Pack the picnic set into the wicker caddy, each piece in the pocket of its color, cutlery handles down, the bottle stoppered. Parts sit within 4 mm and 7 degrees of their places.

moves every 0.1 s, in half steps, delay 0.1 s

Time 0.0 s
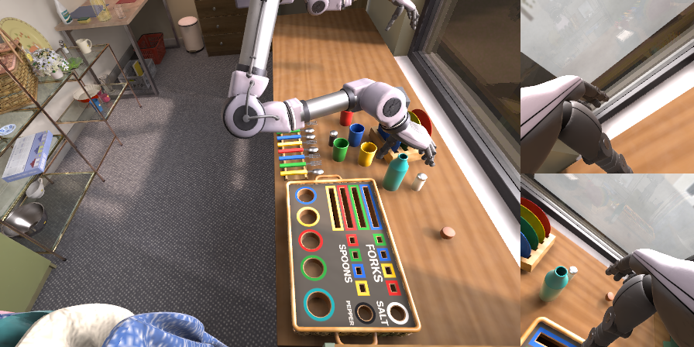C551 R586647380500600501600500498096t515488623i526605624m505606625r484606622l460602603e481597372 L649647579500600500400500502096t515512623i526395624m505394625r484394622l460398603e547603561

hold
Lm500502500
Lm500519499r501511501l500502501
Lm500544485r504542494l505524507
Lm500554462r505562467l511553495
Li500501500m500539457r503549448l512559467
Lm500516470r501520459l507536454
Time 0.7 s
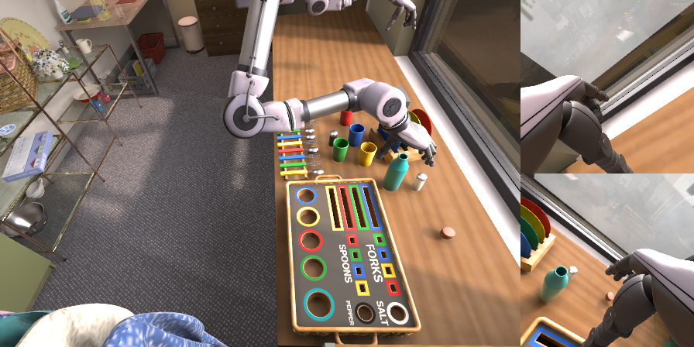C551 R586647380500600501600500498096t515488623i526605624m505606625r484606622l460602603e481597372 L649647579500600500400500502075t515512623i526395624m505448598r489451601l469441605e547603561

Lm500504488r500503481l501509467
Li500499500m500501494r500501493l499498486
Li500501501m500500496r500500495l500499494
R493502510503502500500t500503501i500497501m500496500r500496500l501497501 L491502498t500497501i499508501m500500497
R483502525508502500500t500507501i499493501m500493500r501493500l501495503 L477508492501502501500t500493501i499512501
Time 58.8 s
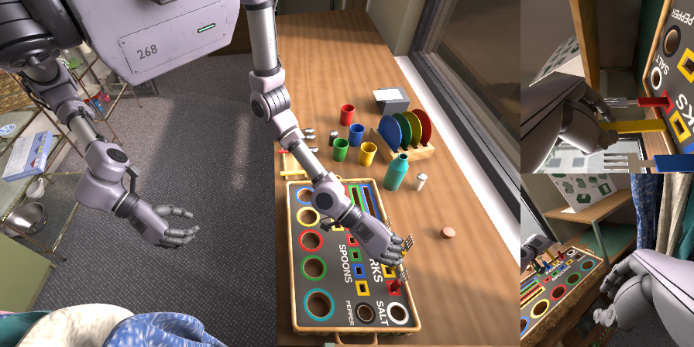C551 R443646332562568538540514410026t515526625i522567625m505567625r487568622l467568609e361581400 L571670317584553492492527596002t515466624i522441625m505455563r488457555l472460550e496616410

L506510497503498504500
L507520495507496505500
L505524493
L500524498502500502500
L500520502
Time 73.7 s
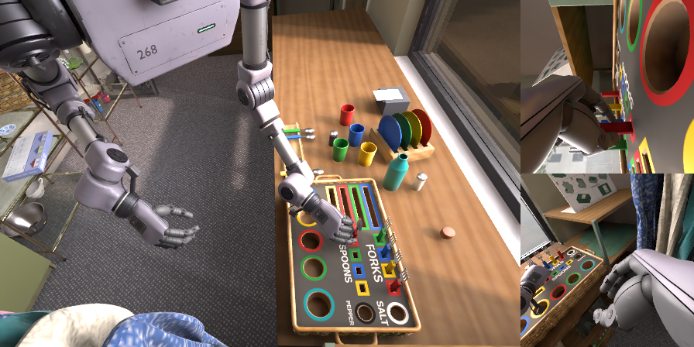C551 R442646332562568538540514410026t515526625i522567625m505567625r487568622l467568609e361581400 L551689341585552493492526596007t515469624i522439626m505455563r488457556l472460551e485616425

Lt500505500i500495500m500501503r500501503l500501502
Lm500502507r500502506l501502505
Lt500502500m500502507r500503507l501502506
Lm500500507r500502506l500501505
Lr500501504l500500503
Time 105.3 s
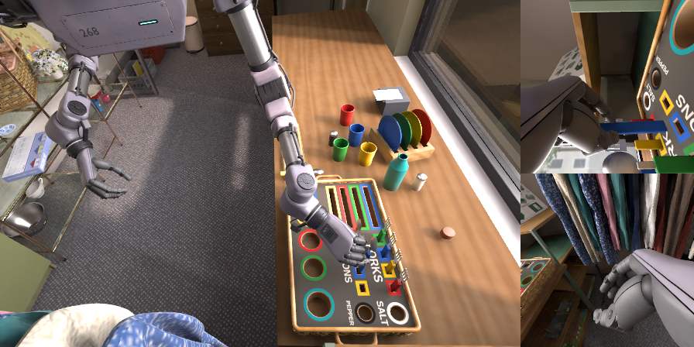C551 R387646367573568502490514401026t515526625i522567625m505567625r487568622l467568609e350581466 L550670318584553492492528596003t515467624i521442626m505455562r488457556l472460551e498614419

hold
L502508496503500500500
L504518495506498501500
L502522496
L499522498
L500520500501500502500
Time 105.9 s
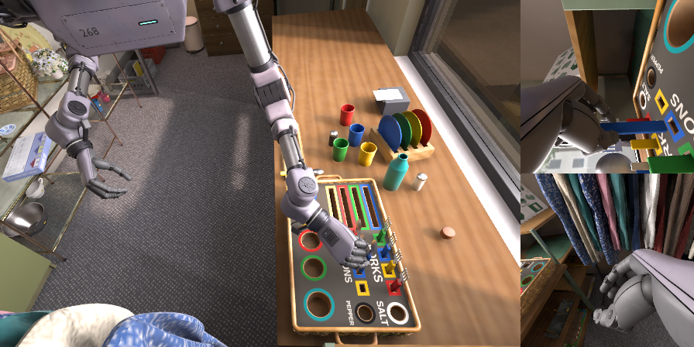C551 R388646367573568502490514401026t515526625i522567625m505567625r487568622l467568609e350581466 L551673317584554494491525596003t515467624i521442626m505455562r488457556l472460551e498614417

L499518498
L500510500
hold
hold
Lt505475490
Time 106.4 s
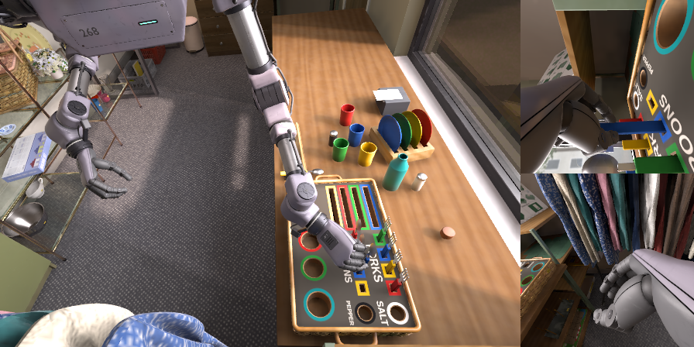C551 R388646367573568502490514401026t515526625i522567625m505567625r487568622l467568609e350581466 L551677317584554494491525596003t515467624i521442626m505455562r488457556l472460551e497614415

L500502500
L500520500
L500538500
L499546498
L500542500
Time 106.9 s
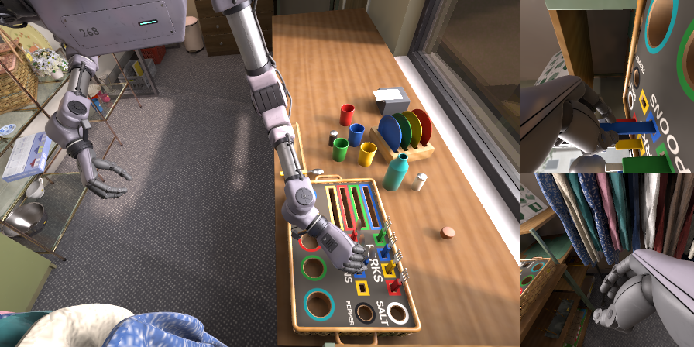C551 R387646367573568502490514401026t515526625i522567625m505567625r487568622l467568609e350581466 L551682317584554494491525596003t514467624i521442626m505455562r488457556l472460551e495615413

L500534500
L500526500
L500514500
L500506500t505481494i498520491
Lt502493499i500507498
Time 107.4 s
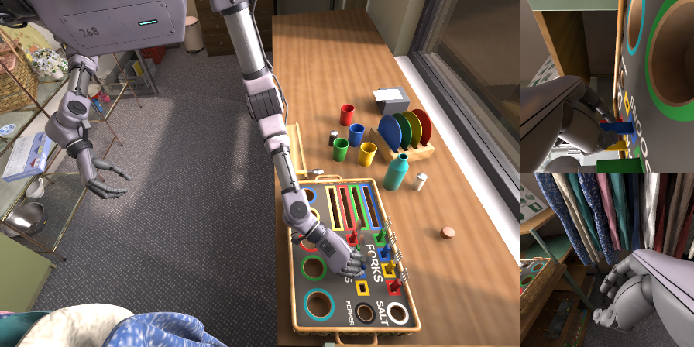C551 R387646367573568502490514401026t515526625i522567625m505567625r487568622l467568609e350581466 L551689317584554494491525596003t514467624i521442626m505455562r488457556l472460551e493615406

Lt500501500i500499500
hold
L501500502t500500499
Lt500500499i500500499
Lt500502500i500498500
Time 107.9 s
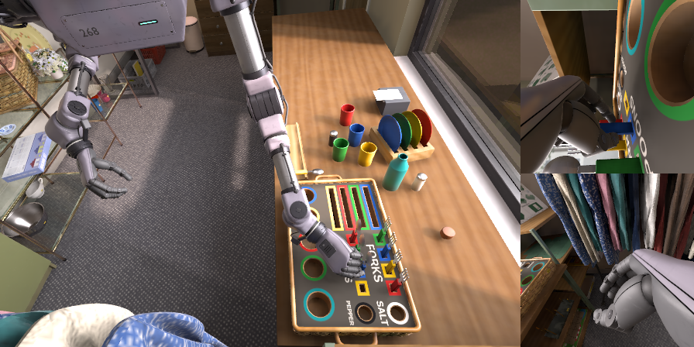C551 R387646367573568502490514401026t515526625i522567625m505567625r487568622l467568609e350581466 L551689317584554494491525596006t514469624i522440626m505455562r488457556l472460551e492615406

Lt501506500i501493500m500501503r500501503l500501502
Lm500501506r500502506l501502505
Lt500502500m500500507r500503507l501503506
Li500499500m500500506r500501506l500502505
Li500501500m500500506r500500504l500500504
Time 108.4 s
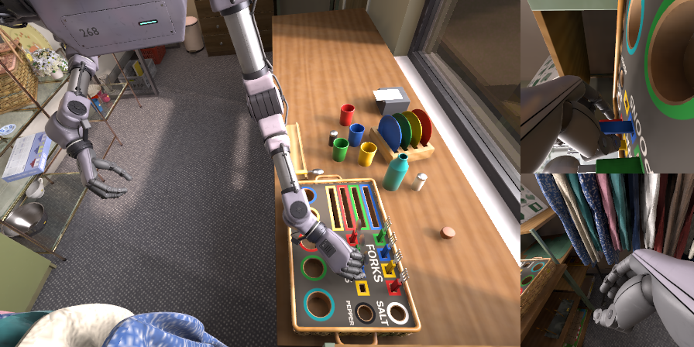C551 R388646367573568502490514401026t515526625i522567625m505567625r487568622l467568609e350581466 L551689317584554494491525596014t515474624i522433626m505456570r489460563l473463557e493615406

Ll500500502
hold
L496498501r500500501l500500501
L486490501
L474480502
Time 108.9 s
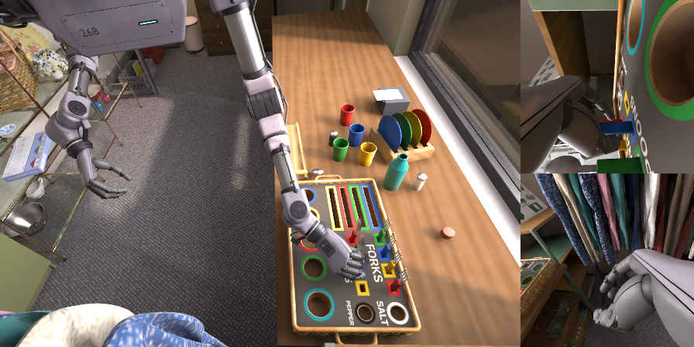C551 R388646367573568502490514401026t515526625i522567625m505567625r487568622l467568609e350581466 L550688317584554494491525596013t514474624i522434626m505456574r489460566l473462560e492615407

L467470503
L466464506498500501500i500499500
L473470521493502508500
L480480540487502515500
L489498564484504525500
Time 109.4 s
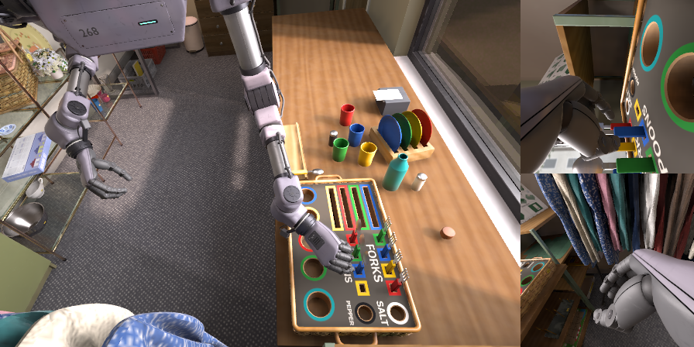C551 R387646367573568502490514401026t515526625i522567625m505567625r487568622l467568609e350581466 L542681321580559491490529595014t514474624i522434626m505456574r489460566l473462560e491615420

L491512577483506531500
L496516586484508535500
L497512585485508537500
L499506584488510537500
L497502585491510537500
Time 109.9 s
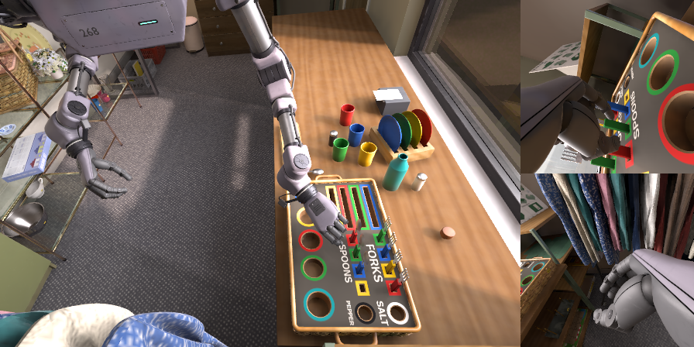C551 R387646367573568502490514401026t515526625i522567625m505567625r487568622l467568609e350581466 L539684342558578477486537592014t514474624i522433626m505456574r489460566l473462560e503607444

L498500582494512538500
L497498581496514538500
L495498582502514539500
L493498583506514538500
L491498577509512538500
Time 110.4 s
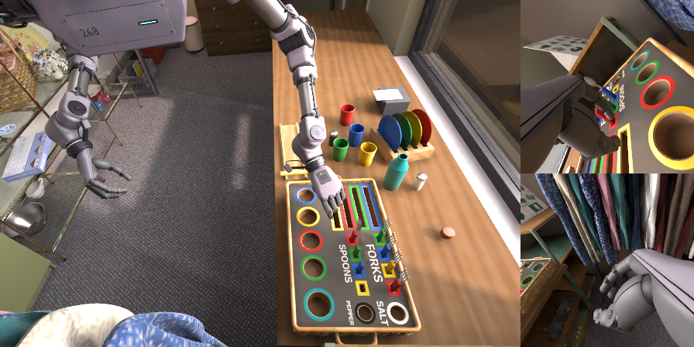C551 R388646367573568502490514401026t515526625i522567625m505567625r487568622l467568609e350581466 L537684362529591471484534593014t514474624i522433626m505456574r489460566l473462560e517594457

L490498579512512539500
L490498579514512537500
L488500580515510536500
L486500584516506538500
L485502585516504538500
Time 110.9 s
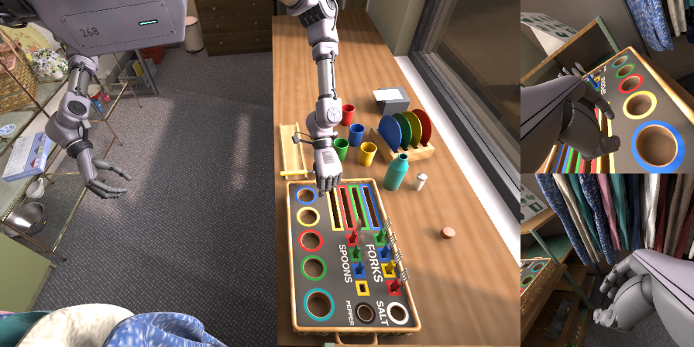C551 R388646367573568502490514401026t515526625i522567625m505567625r487568622l467568609e350581466 L532684382495598481484518597014t514474624i522433626m505456574r489460566l473462560e532576461

L485502585514502537500
L483506589512498539500
L481512590510494540500
L478522593509492538500
L479540587510490533500
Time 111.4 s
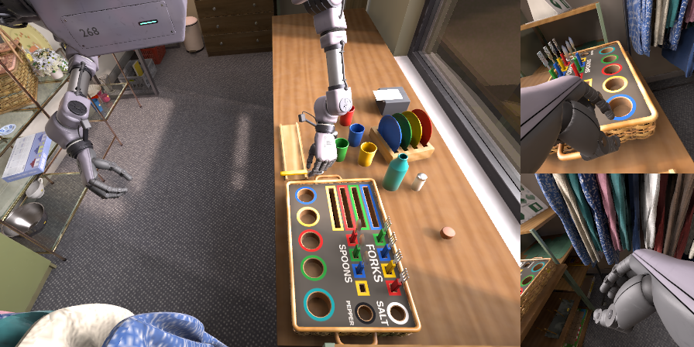C551 R388646367573568502490514401026t515526625i522567625m505567625r487568622l467568609e350581466 L526687408459591491478500598014t514474624i522433626m505456574r489460566l473462560e535569465

L481556577511492527500
L486558554509494518500
L493548530507498510500
L499526511
hold
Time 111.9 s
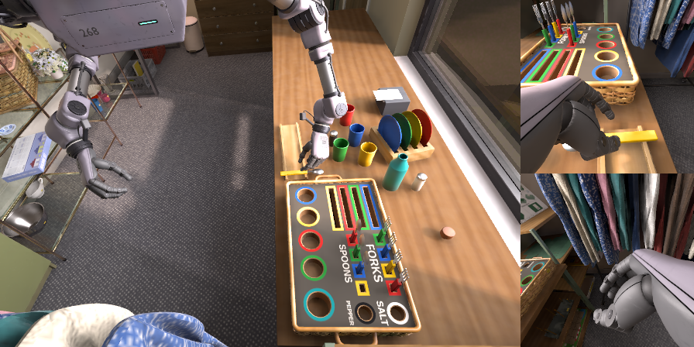C551 R387646367573568502490514401026t515526625i522567625m505567625r487568622l467568609e350581466 L522698420446584494475490596014t514474624i522433626m505456574r489460566l473462560e525581465

L500500500
hold
hold
hold
L500514500
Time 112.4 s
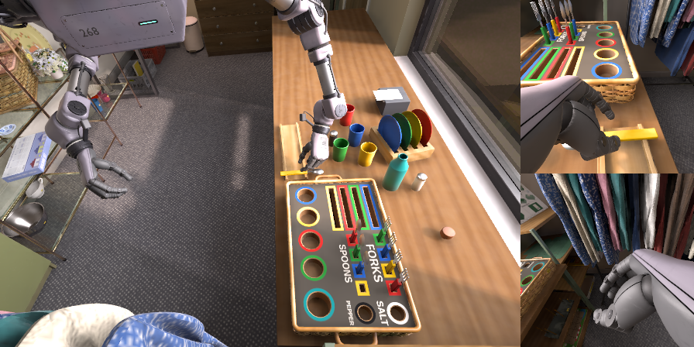C551 R387646367573568502490514401026t515526625i522567625m505567625r487568622l467568609e350581466 L522698420446584495475490596014t514474624i522433626m505456574r489460566l473462560e525581465

L502528499
L500532497
L502528499
L501524502
L500522500
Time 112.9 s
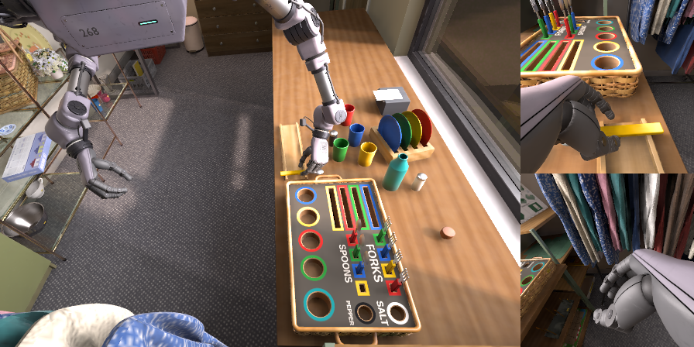C551 R388646367573568502490514401026t515526625i522567625m505567625r487568622l467568609e350581466 L523705420446584495475490596014t514474624i522433626m505456574r489460566l473462560e521588461

hold
L500504500
hold
hold
Lt501499501i500503500
Lt501496501i500506500
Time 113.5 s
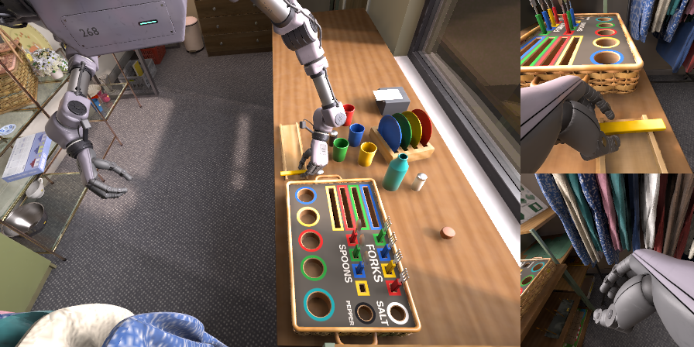C551 R387646367573568502490514401026t515526625i522567625m505567625r487568622l467568609e350581466 L522707420446584495475490596014t514474624i522433626m505456574r489460566l473462560e520590459

Lt500495500i499506500
Lt500494500i499506500
Lt500494500i499506500
Lt500499499i500503499
Lt501490496i499511495m500500499r500500499l500500499
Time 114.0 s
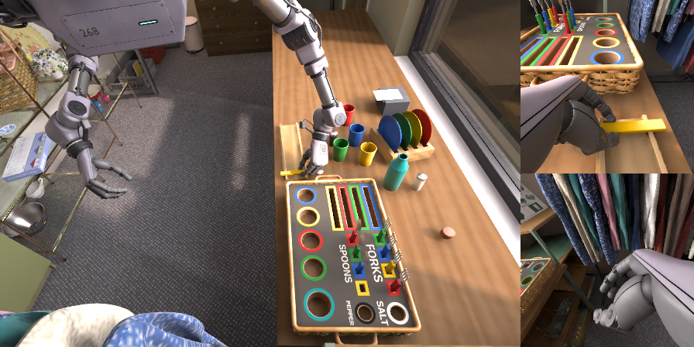C551 R388646367573568502490514401026t515526625i522567625m505567625r487568622l467568609e350581466 L522707420446584495475490596005t515469625i522440627m505456574r489460566l473462560e520590459

Lt502480493i498519491m500500497r500500497l500500497
L500498500t503474490i498524488
L500488500t505474490i498523489m500500497r500500497l500500497
L502472499m500500497r500500497l500500498
L504450499t508476491m500500497l500500498
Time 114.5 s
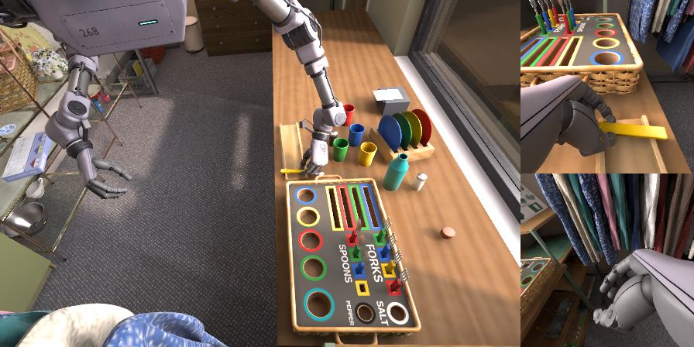C551 R387646367573568502490514401026t515526625i522567625m505567625r487568622l467568609e350581466 L522706420446584495475490596002t511466623i521443625m505456571r489460563l473462557e521589460

L505432491500502497500i498524489m500500497r500500497l500500498
L507422467495504491500
L508422438492506486500m500500497r500499497l500499498
L507430417490508480500
L505440408490510477500i498524488m500500497r500499498l500499498
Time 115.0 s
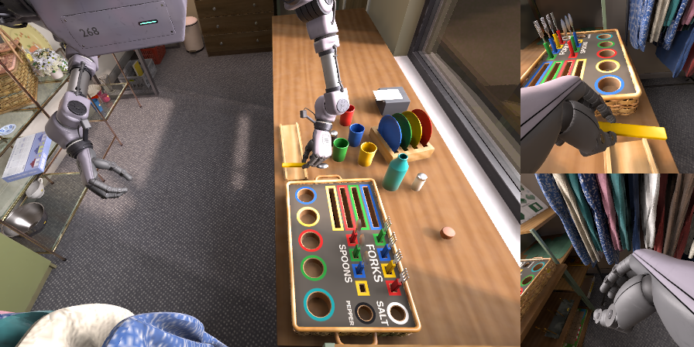C551 R388646367573568502490514401026t515526625i522567625m505567625r487568622l467568609e350581466 L524687412453588494478495597002t512467624i521443625m505456566r488459558l473462553e536568465

L506452400486510473500
L508464398485510471500
L507476414485508474500t508476490m500499499r500499499l500499499
L504484429486504478500
L503488435484502479500
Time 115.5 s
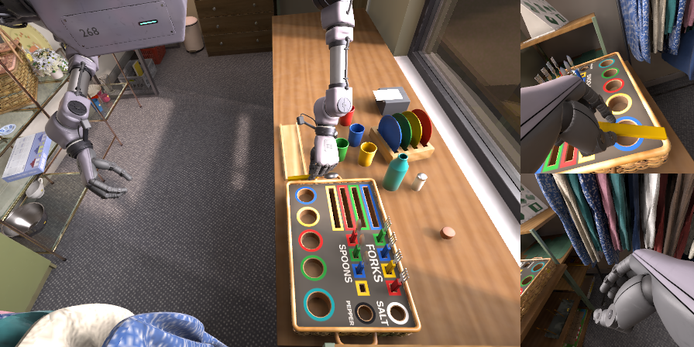C551 R387646367573568502490514401026t515526625i522567625m505567625r487568622l467568609e350581466 L527677387475596487486510599002t512467624i521443625m505455563r488458556l472460551e542565458

L501488426480500477500
L503488415478498474500
L504490406475494471500
L504492406475492471500t508476491
L503494409477490470500
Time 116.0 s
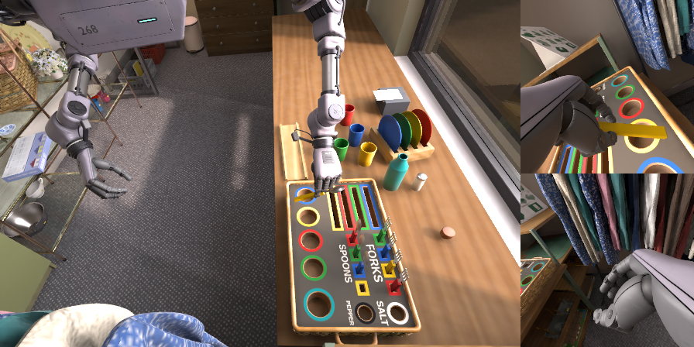C551 R388646367573568502490514401026t515526625i522567625m505567625r487568622l467568609e351581466 L529674366497595469489530595003t513467624i521443625m505455563r488458556l472460551e533578458

L506496410478488469500
L507498411481486469500
L509500410483486468500
L513500412487486467500
L517498414489484466500
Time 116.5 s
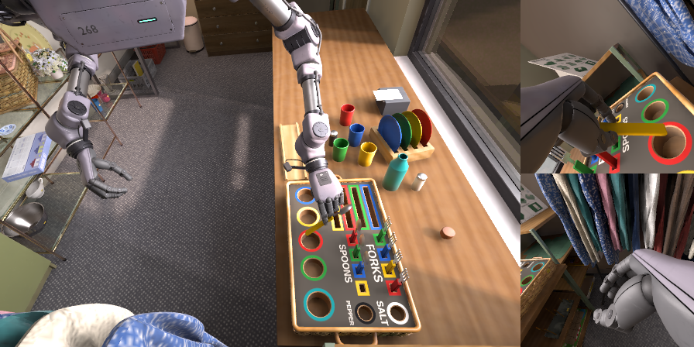C551 R387646367573569502490514401026t515526625i522567625m505567625r487568622l467568609e351581466 L532673342526585455491549587003t514467624i521443625m505455563r488458556l472460551e516597450

L519494417493482465500e439566441
L522494423496482465500
L525492428502482466500
L524490429506482465500
L524492436510484467500
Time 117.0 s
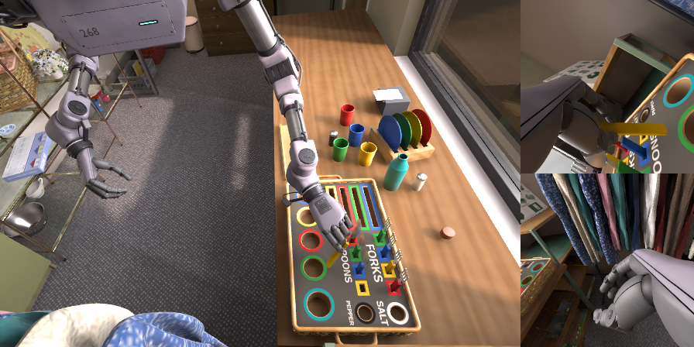C551 R388646367573569502490514401026t515526625i522567625m505567625r487568622l467568609e351581466 L538672324554573457493554584003t514467624i521443625m505455563r488458556l472460551e504609437

L523496445515484471500
L523496452521484471500
L520498457526486475500
L522502466529488478500
L521502471527490482500
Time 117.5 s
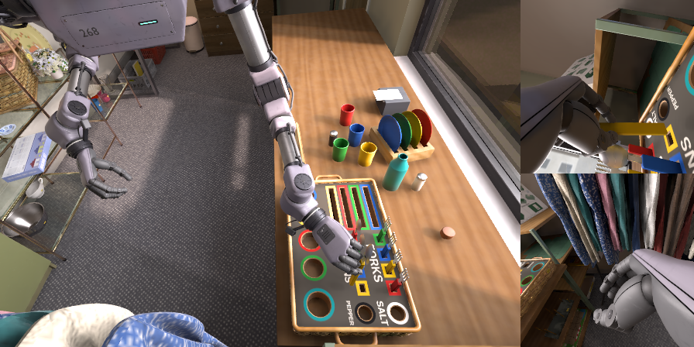C551 R387646367573569502490514401026t515526625i522567625m505567625r487568622l467568609e350581466 L546670309578559479494540591003t514467624i521443625m505455563r488458556l472460551e497614415

L518504481523490487500
L516502488515492491500t508475491
L512502496508496494500
L504500499
hold
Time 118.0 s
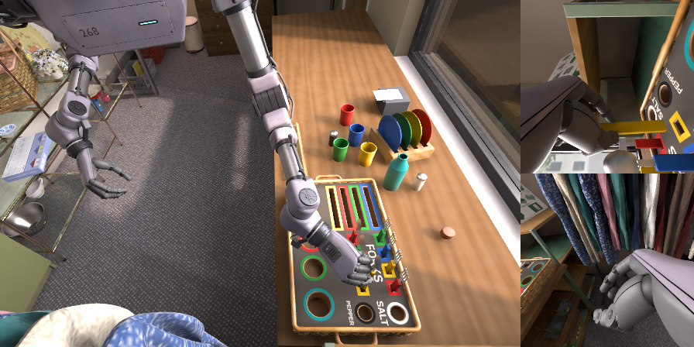C551 R388646367573568502490514401026t515526625i522567625m505567625r487568622l467568609e350581466 L550670306584553493492527596004t516468624i521443625m505455563r488458556l472460551e496614407

hold
L504510495511502501500
L506518488521502504500t504474490
L506520488518502504500
L502520496
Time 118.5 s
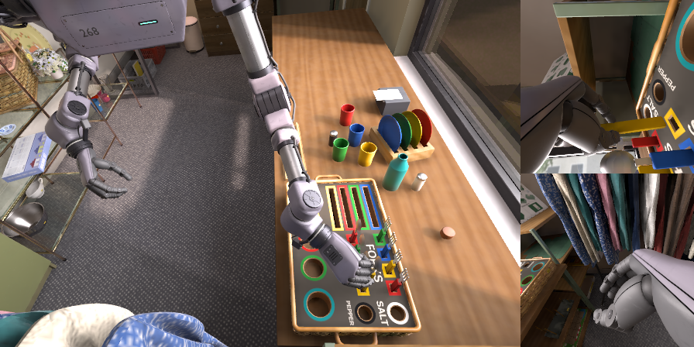C551 R388646367573568502490514401026t515526625i522567625m505567625r487568622l467568609e350581466 L551673304583555497492518598004t516468624i521443625m505455563r488458556l472460551e498613404

L500522503
L500518500
hold
hold
hold
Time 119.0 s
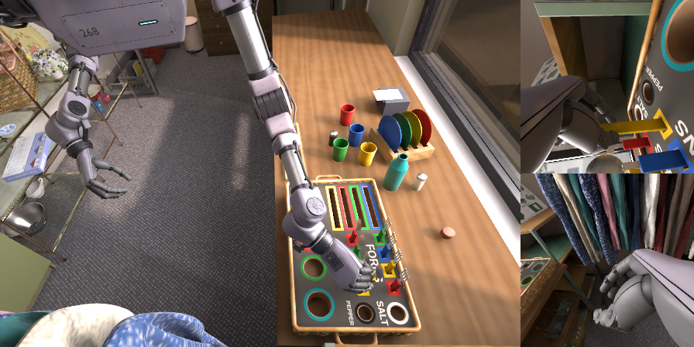C551 R387646367573568502490514401026t515526625i522567625m505567625r487568622l467568609e350581466 L551677304583555497492516598003t515468624i521443625m505455563r488458556l472460551e497613402

L498520501
L500540503
L498548501
L501542502
L501536502
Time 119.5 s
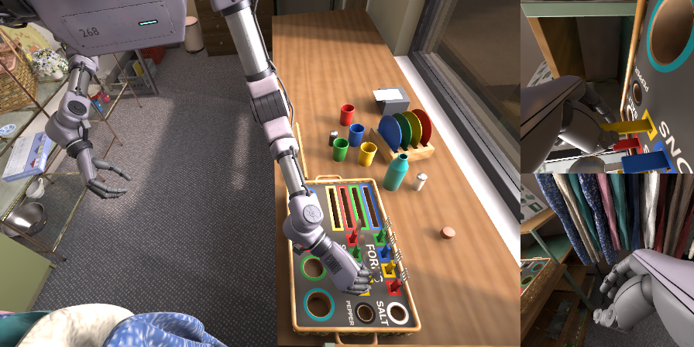C551 R387646367573568502490514401026t515526625i522567625m505567625r487568622l467568609e350581466 L551684305583555497492516598004t515468624i521443625m505455563r488458556l472460551e495613396

L498526501
L500514500
Lt503480493i498518492
Lt501493498i499506498
Lt500501500i500499500
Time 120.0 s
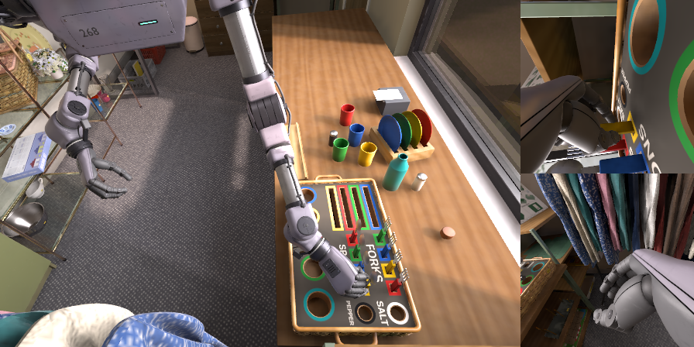C551 R387646367573568502490514401026t515526625i522567625m505567625r487568622l467568609e350581466 L551689305583556497492517598004t515468624i521442626m505455563r488458556l472460551e494612393

hold
Lt500501500
Li500500499
Lt500503500i500498500
Lt501506500i501493500m500501503r500501503l500501502
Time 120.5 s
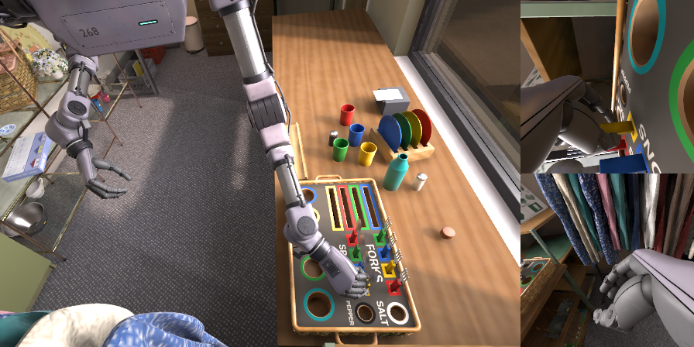C551 R387646367573568502490514401026t515526625i522567625m505567625r487568622l467568609e350581466 L551689305583556497492516598008t515471624i522440625m505455563r488458556l472460551e494612393

Lt500504500m500501506r500502506l500501504
Lt500501500i500496500m500500506r500502506l500501504
Lm500500506r500501506l500501505
Lt500499500m500500505r500500504l500501504
Lm500501504r500500503l500501503
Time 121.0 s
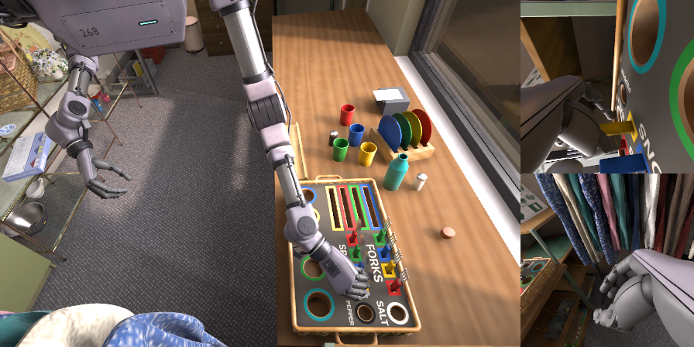C551 R388646367573568502490514401026t515526625i522567625m505567625r487568622l467568609e350581466 L551689305583556497492516598014t515474625i522434626m505456571r489460564l473462557e494612393

L498500501l500500502
L496498501l500500501
L487492500m500500501
L478486501
L473478501
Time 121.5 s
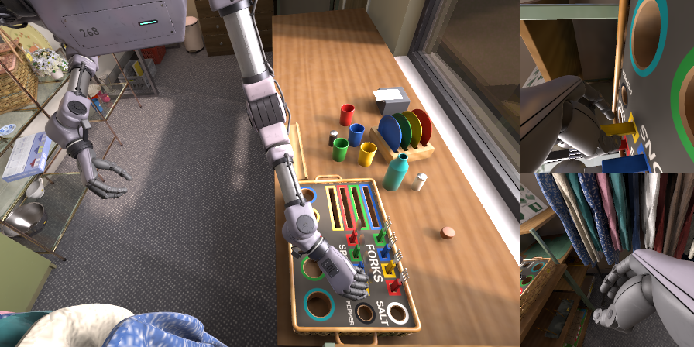C551 R388646367573568502490514401026t515526625i522567625m505567625r487568622l467568609e350581466 L548687305583556497492516598013t515474624i522434626m505457574r489460566l473462559e493613396

L471474502t500502500i500498500
L466466506t500505500i501495500
L461462515t500507500i501493500
L452474532
L447492546499500498500
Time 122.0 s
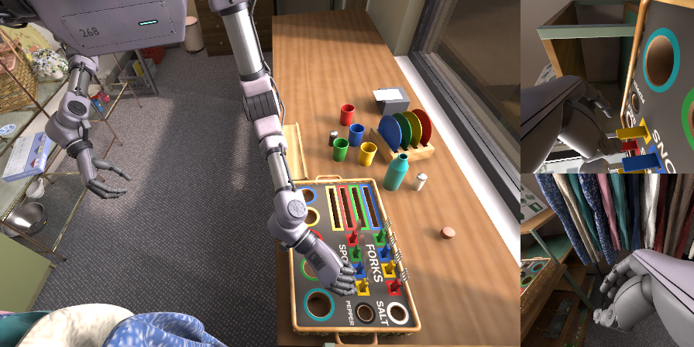C551 R388646367573568502490514401026t515526625i522567625m505567625r487568622l467568609e350581466 L540679307583556497492516598021t515479625i523428626m505457574r489460566l473462559e490615404

L453502544
L468502530
L485500514
hold
hold
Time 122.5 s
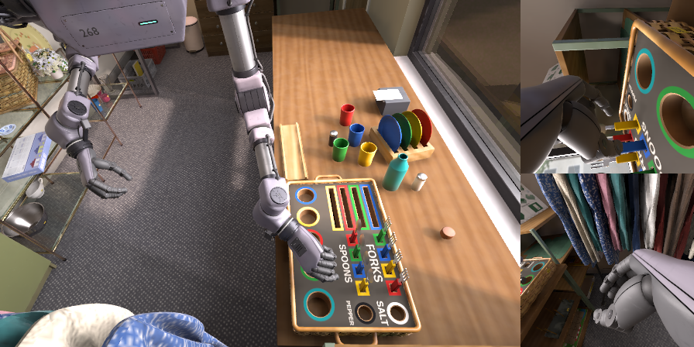C551 R387646367573568502490514401026t515526625i522567625m505567625r487568622l467568609e350581466 L531679315583555497492517598024t515481624i523426626m505457574r489460566l473462559e483617414

L500500500
hold
Lt500503501i500495501m500500504
Lt500513501i501486502m500495522
Lt500523500i502475500m500471543
Lt500526498i502476498m500448543
Lt500519497m500446525
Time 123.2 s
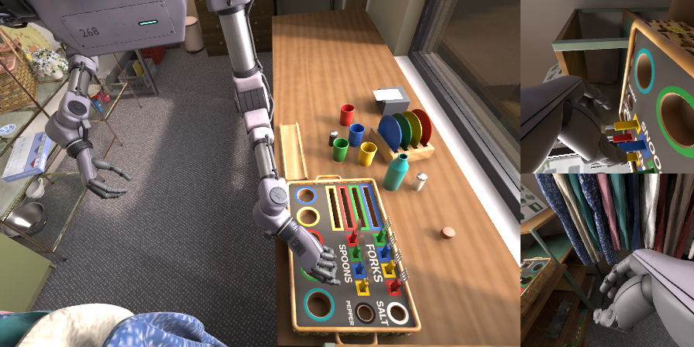C551 R388646367573568502490514401026t515526625i522567625m505567625r487568622l467568609e350581466 L531679315583555497492517598072t515503625i525401626m505430619r489460566l473462559e483617414

Li501493498m500468506
Lm500485500
hold
hold
hold
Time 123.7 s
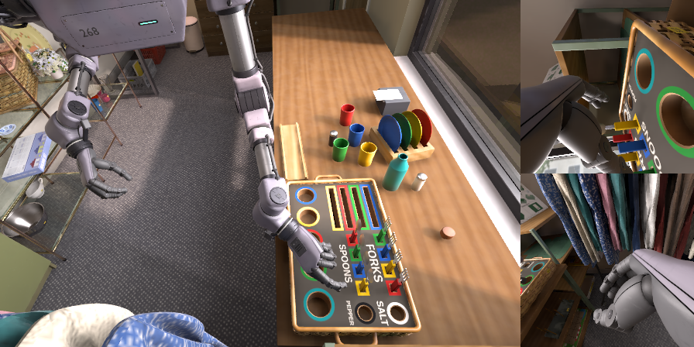C551 R388646367573568502490514401026t515526625i522567625m505567625r487568622l467568609e350581466 L531679315583555497492517598096t515512623i526395625m505394626r489460566l473462559e483617414

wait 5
L501500504t500498501i500501500
L507504522501504504500t500491502i500504501m500503500
L515508546503512508500t500487502i499506501m500507500
L526514576503522510500t500486501i499506500m500510500
L533516598504530512500t500495500i500505499m500510500
L535516612504536512500t500498499i500503498m500505500
